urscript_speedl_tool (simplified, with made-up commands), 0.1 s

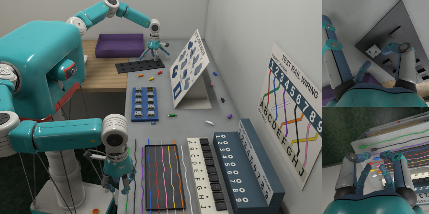R -112 703 580, -1 100 1, 83 0 56, 33, tips 0 -23 123, 22 0 123, 0 23 123, -23 0 123. L -27 842 1733, 1 100 0, 34 -1 -94, 36, tips 0 25 111, 96 0 108, 0 -24 111, -96 0 108. Base. Camera 870, 1 58 82, 100 -2 0

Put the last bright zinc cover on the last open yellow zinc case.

right: speedl(in_tool([0.000, 0.000, 0.000, 0.00, 0.00, 0.00]), a=5)
right: rq_move(189)
right: set_thumb([0.000, 0.000, 0.000])
right: set_index([0.000, 0.000, 0.000])
right: set_middle([0.000, 0.000, 0.000])
right: set_ring([0.000, 0.000, 0.000])
left: speedl(in_tool([0.012, 0.002, 0.011, 0.00, 0.00, 0.00]), a=5)
left: rq_move(183)
left: set_thumb([0.000, 0.000, 0.000])
left: set_index([0.000, 0.000, 0.000])
left: set_middle([0.000, 0.000, 0.000])
left: set_ring([0.000, 0.000, 0.000])
set_base([0.000, 0.000, 0.00])
